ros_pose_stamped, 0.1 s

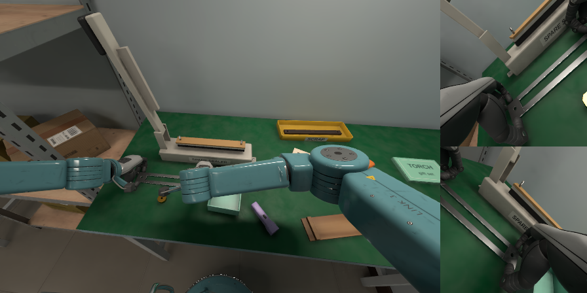R 435 73 -3, 0 0 -100, 100 -5 0, 22, tips 16 21 106, 17 72 108, 6 44 74. L 448 297 -3, 0 0 -100, -100 6 0, 23, tips 16 -20 106, 17 -73 108, 6 -43 74. Base. Camera 157 4 514, 66 3 -75, 5 -100 0
right_pose: {position: {x: 0.4350, y: 0.0730, z: -0.0025}, orientation: {x: 0.726, y: 0.687, z: 0.000, w: 0.001}}
right_gripper: {position: 0.0223}
right_thumb: {thumb_x: 0.0161, thumb_y: 0.0209, thumb_z: 0.1064}
right_index: {index_x: 0.0167, index_y: 0.0725, index_z: 0.1076}
right_middle: {middle_x: 0.0062, middle_y: 0.0438, middle_z: 0.0743}
left_pose: {position: {x: 0.4484, y: 0.2970, z: -0.0029}, orientation: {x: 0.686, y: -0.728, z: 0.000, w: 0.001}}
left_gripper: {position: 0.0227}
left_thumb: {thumb_x: 0.0165, thumb_y: -0.0202, thumb_z: 0.1065}
left_index: {index_x: 0.0169, index_y: -0.0726, index_z: 0.1079}
left_middle: {middle_x: 0.0064, middle_y: -0.0433, middle_z: 0.0743}
base: {forward: 0.0000, left: 0.0000, turn_left: 0.000}

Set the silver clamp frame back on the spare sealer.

right_pose: {position: {x: 0.4351, y: 0.0729, z: -0.0025}, orientation: {x: 0.726, y: 0.687, z: 0.000, w: 0.001}}
right_gripper: {position: 0.0198}
right_thumb: {thumb_x: 0.0166, thumb_y: 0.0213, thumb_z: 0.1059}
right_index: {index_x: 0.0172, index_y: 0.0691, index_z: 0.1072}
right_middle: {middle_x: 0.0062, middle_y: 0.0438, middle_z: 0.0723}
left_pose: {position: {x: 0.4484, y: 0.2970, z: -0.0026}, orientation: {x: 0.686, y: -0.728, z: 0.000, w: 0.001}}
left_gripper: {position: 0.0202}
left_thumb: {thumb_x: 0.0165, thumb_y: -0.0211, thumb_z: 0.1065}
left_index: {index_x: 0.0168, index_y: -0.0692, index_z: 0.1073}
left_middle: {middle_x: 0.0064, middle_y: -0.0433, middle_z: 0.0723}
